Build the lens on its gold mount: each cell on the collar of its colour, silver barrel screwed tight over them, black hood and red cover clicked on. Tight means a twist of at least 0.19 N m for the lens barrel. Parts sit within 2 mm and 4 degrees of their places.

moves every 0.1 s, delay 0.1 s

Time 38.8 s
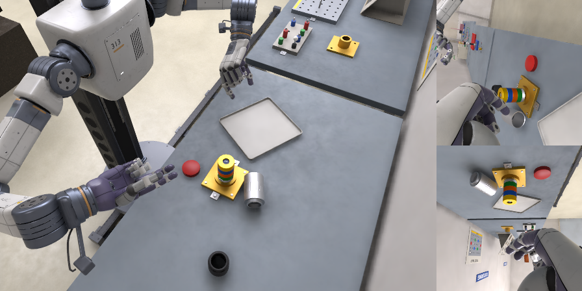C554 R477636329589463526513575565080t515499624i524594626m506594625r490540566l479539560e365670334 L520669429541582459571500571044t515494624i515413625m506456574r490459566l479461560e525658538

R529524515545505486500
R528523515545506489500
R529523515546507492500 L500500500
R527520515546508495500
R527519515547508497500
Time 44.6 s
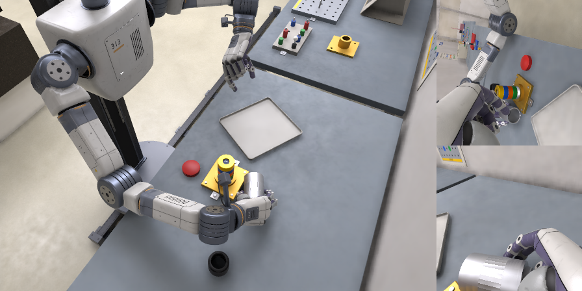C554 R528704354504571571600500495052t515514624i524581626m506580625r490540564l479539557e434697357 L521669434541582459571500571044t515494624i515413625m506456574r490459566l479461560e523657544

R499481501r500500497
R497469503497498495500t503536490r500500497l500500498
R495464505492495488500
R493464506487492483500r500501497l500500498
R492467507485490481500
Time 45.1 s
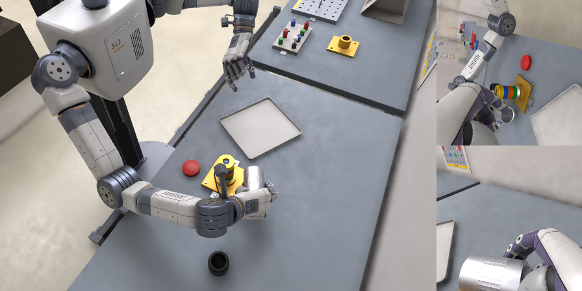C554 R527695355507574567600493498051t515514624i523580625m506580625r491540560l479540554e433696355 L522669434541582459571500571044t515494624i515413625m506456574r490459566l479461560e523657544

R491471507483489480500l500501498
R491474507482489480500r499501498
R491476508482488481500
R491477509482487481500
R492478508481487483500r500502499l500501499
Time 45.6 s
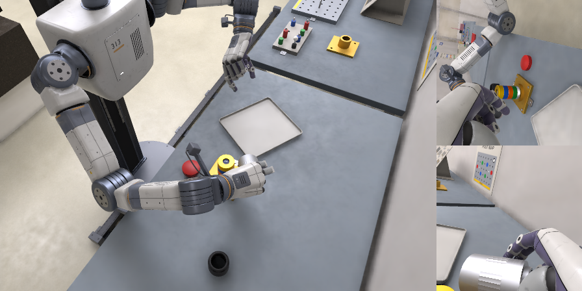C554 R523681357523586545591464522051t515514624i523580625m506580625r490541557l479541552e430696354 L522669434541582459571500571044t515494624i515413625m506456574r490459566l479461560e523657544

R491479508480488484500
R491480509479488484500
R490481510479487485500
R489481510478487486500
R489481510478487487500
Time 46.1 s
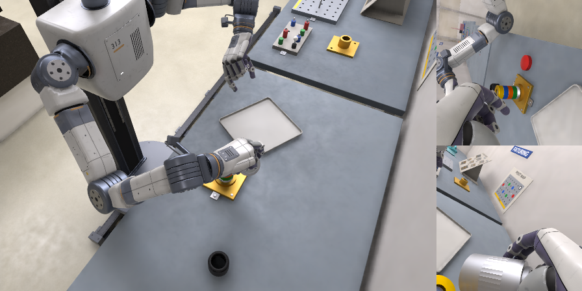C554 R520671361541589521570455555051t515514624i523580625m506580625r490543556l478542551e428695351 L522669434541582459571500571044t515494624i515413625m506456574r490459566l479461560e523657544

R488482511477488488500
R487482512476488489500
R485483513476488490500
R483485515476488491500e499492493
R482494516476489492500
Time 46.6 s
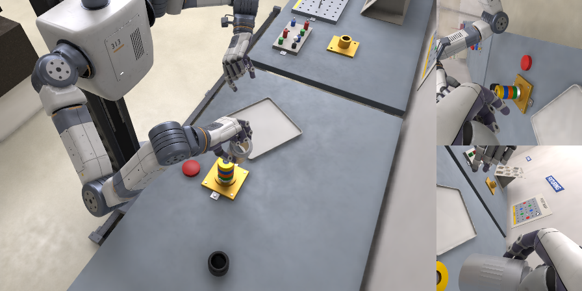C554 R514662366557582496548472583051t515514624i523580625m506580625r490543556l478542551e427690347 L522669434541582459571500571044t515494624i515413625m506456574r490459566l479461560e523657544

R482507517476490493500
R485521513481492495500
R491528507488495497500
R496525503
R499513501
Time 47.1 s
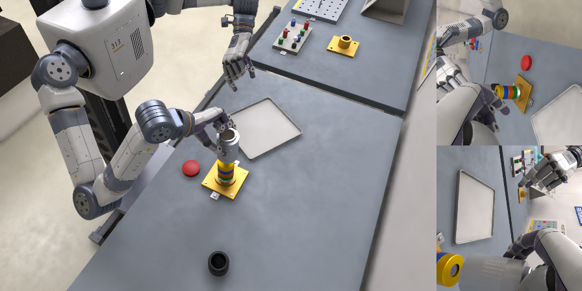C554 R507666372567571478533499595051t515514625i523580625m506580625r490543556l478542551e421693345 L521669434541582459571500571044t515494624i515413625m506456574r490459566l479461560e523657544

R500504501500500500500
R500499500
hold
hold
hold
R500502499500500501500
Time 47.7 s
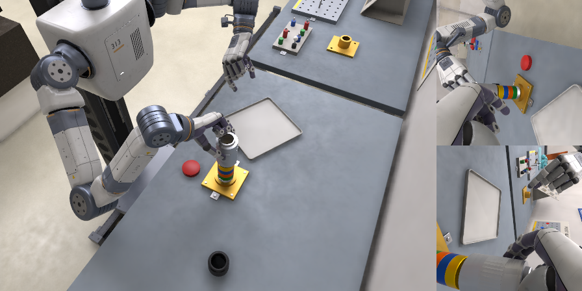C554 R507670372567571477532500595051t515514625i523580625m506580625r490543556l478542551e418694346 L522669434541582459571500571044t515494624i515413625m506456574r490459566l479461560e523657544

R500505498501500502500
R500506498
R499506499
R499507500
R500508501
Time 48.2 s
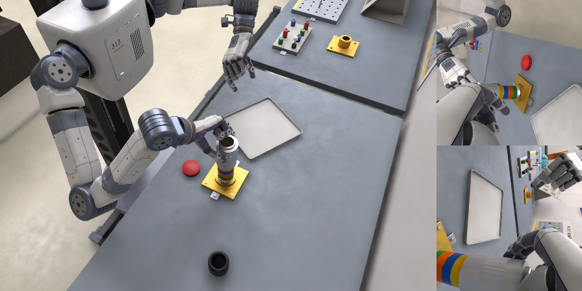C554 R507672371566572478532500595051t515514625i523580625m506580625r490543556l478542551e418695346 L522669434541582459571500571044t515494624i515413625m506456574r490459566l479461560e523657544

R500512501
R500517500
R500521500e489513508
R500523500
R500523501
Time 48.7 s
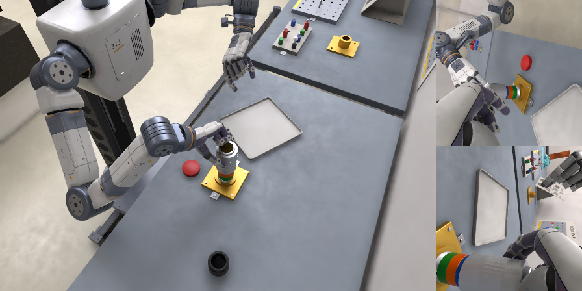C554 R507679371566572478532500595051t515514625i523580625m506580625r490543556l478542551e414699348 L522669434541582459571500571044t515494624i515413625m506456574r490459566l479461560e523657544

R500521500
R499517500
R499512500
R500509500
R500507500
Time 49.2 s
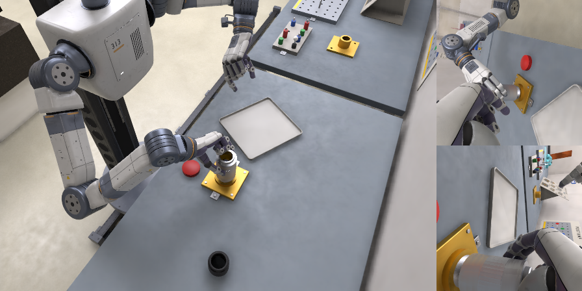C554 R507689371566572478532500595051t515514625i523580625m506580625r490543556l478542551e408703351 L522669434541582459571500571044t515494624i515413625m506456574r490459566l479461560e523657545

R500505500
R500504500
hold
hold
R501502500t503528494i499485498m500487497
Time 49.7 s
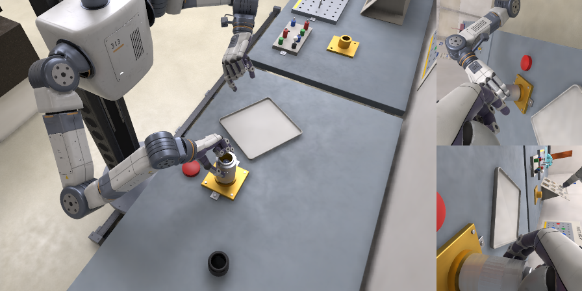C554 R507691371566572478532499595051t515514624i523580625m506580625r490543556l478542551e407704352 L521669434541582459571500571044t515494624i515413625m506456574r490459566l479461560e523657545

R500501500t501510499i500495500m500495499
R500500500t500499500i500501500m500501500
R500499500500499501500t500497500i500503500m500503500
R501497499499496507500t500496500i500505500m500505500
R502494499497492514500t500485499i500515500m500515500r500498504l500498504
R504491499497488521500t500488499i500510500m500511500r500499504l500499503
R504491499498484526500t500493500i500505500m500505500r500498507l501498506
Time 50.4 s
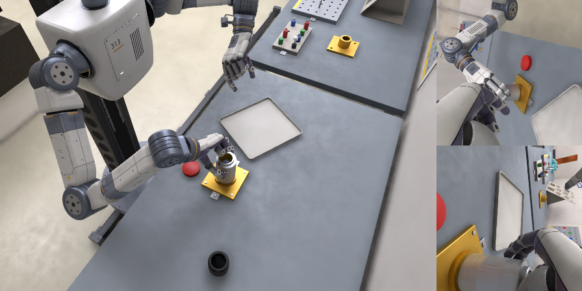C554 R507690371560577480527504596066t515507625i524588626m506587625r490542557l478541552e412700349 L521669434541582459571500571044t515494624i515413625m506456574r490459566l479461560e523657544

R504492499499482528500t500501500r500500504e546455486
R504494499500481528500r500500504l500500503e539449485
R504497498501480527500i500499500r500500502l500500502e534447488
R504501498503480525500r500500502l500500502e532451495
R503503499504483522500e529460501
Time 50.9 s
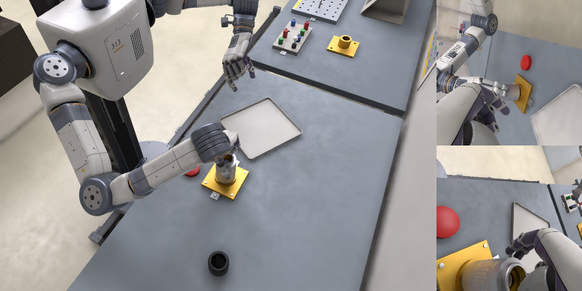C554 R507688371524597492493510599076t515501624i524593626m506593625r490541564l478540558e432678342 L522669434541582459571500571044t515494624i515413625m506456574r490459566l479461560e523657544

R503503499504486518500r500499501e524470505
R502502499503492510500r500499501
hold
hold
hold
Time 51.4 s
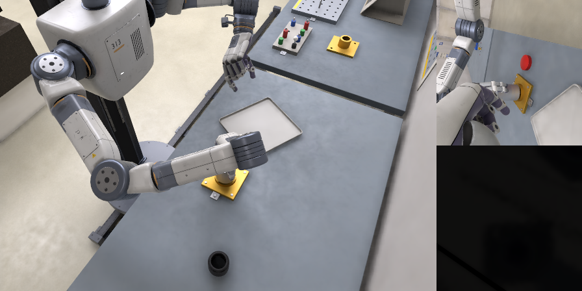C554 R508689371500600500472500596076t515501624i524592626m506593625r490540566l478539559e442665343 L522669434541582459571500571044t515494624i515413625m506456574r490459566l479461560e523657544

hold
Rt500506500i500496499m500495500e498495497
R501500500499500501500
Rt500506500i500496500m500495500e499491497
R500500501500501500500t500505500i500494500m500495500
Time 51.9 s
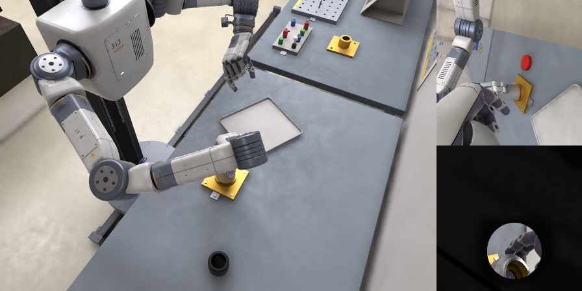C554 R508689371500600500472500596068t515506624i523589625m506589625r490540566l478539559e442664343 L522669434541582459571500571044t515494624i515413625m506456574r490459566l479461560e523657544

Rt500505500i500494500m500495500e497492495
Rt500505500i500495500m500495500
R500499499500501500500t500504500i500495500m500495500e498494497
R500500500t500504500i500495500m500495500e498494497
Rt500500501i500500501m501500500e499493497
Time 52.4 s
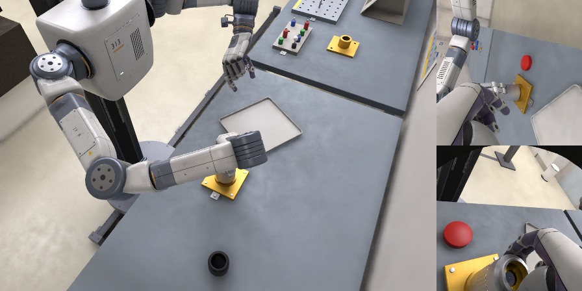C554 R508689371500600500473500596055t515512624i523581625m506582625r490540566l478539559e441661341 L522669434541582459571500571044t515494624i515413625m506456574r490459566l479461560e523657544

R500500500500501500500t501508500i500497500m500497499r500500499
Rt501517498i499493499m500493498r500500497l501500497e498494497
R500500500500503500500t502523496i499489498m499490498
R500500500500512500500r500500497e489496492
R500500500500524500500t502522496i499488499m500488498r500500497l501500498
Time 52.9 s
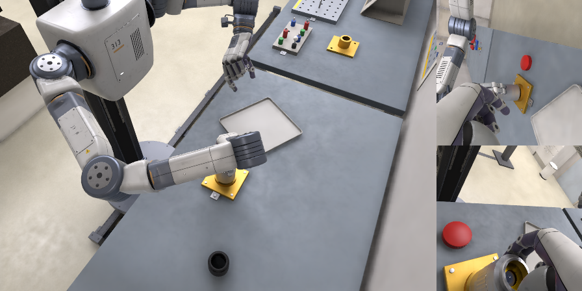C554 R508689371500600499475501597052t515514624i524580625m506581625r490540563l479539557e440658340 L522669434541582459571500571044t515494624i515413625m506456574r490459566l479461560e523658544

R499500500500539500500l501500498
R500500500500550500500r500500497l500500498
R500500500500555499500t502523496m500489498l500500498
R500500500500556499500r500501497l500500498
R500500500500556499500
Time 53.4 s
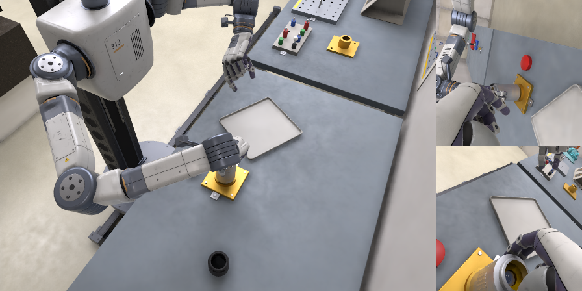C554 R508689371499600499540501591051t515514624i524580625m506580625r490540559l479539554e425660332 L521669434541582459571500571044t515494624i515413625m506456574r490459566l479461560e523657545

R500500500500554499500l500501498
R500500500500553499500r499501499
R500500500500553499500e493493497
R500500500500554500500
R500500500500555500500r500501499l500501499
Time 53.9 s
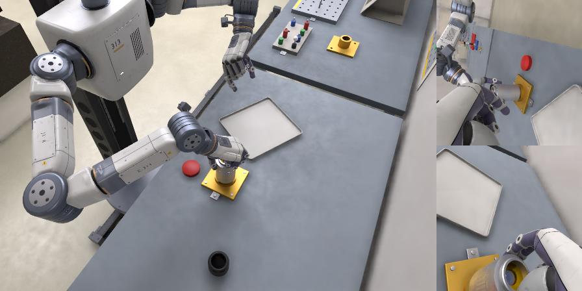C554 R507689371500600499597500522051t515514624i524580625m506580625r490541557l479540552e413658328 L521669434541582459571500571044t515494624i515413625m506456574r490459566l479461560e523657545

R501500500500557500500
R501500500500558500500e542500515
R501500500500558500500
R501500500499557500500e548488521
R501500500499558501500e548470522
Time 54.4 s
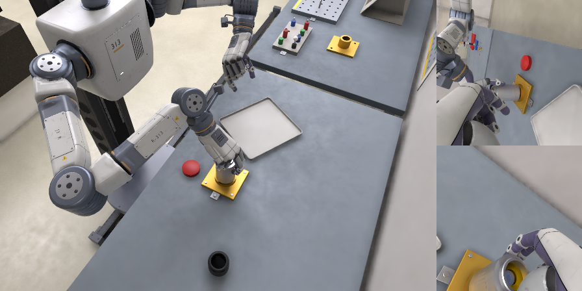C554 R507689371500600500575500434051t514514624i524580625m506580625r490542556l478541551e428658333 L521669434541582459571500571044t515494624i515413625m506456574r490459566l479461560e523658544

R501500501499557501500e544449522
R500500500500557501500t504523496r500501500e539437525 Le500500500
R500500499500557501500e534440529
R500499499500551501500e527454528
R500499500500540501500e519470523
